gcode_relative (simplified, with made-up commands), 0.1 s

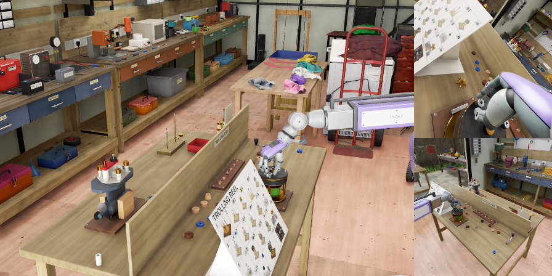R 657 255 144, -1 -1 -100, 81 59 -1, 18, tips 14 30 121, 24 63 122, 6 63 122, -8 30 71, -18 31 61. Base. Camera 333 1837 907, 33 -87 -36, -94 -35 0

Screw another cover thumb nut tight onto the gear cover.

G91 G1 X0.4 Y-0.5 Z-0.1 A-0.2 B0.1 C11.7 S18.6
M100 (thumb) 0.9 1.2 0.0
M100 (index) 0.1 1.7 0.1
M100 (middle) 1.0 1.9 1.0
M100 (ring) -0.1 2.1 5.8
M100 (little) 0.0 1.2 6.8
